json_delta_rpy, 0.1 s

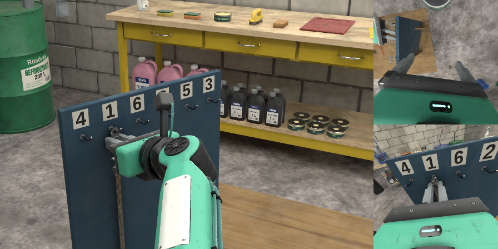R 598 -97 1188, 10 98 -17, 99 -10 0, 13. L 590 92 1408, 0 0 -100, 0 100 0, 110. Camera 96 -788 1590, 64 65 -40, 71 -70 0

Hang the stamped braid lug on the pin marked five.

{"right": {"grip": 0.00}}
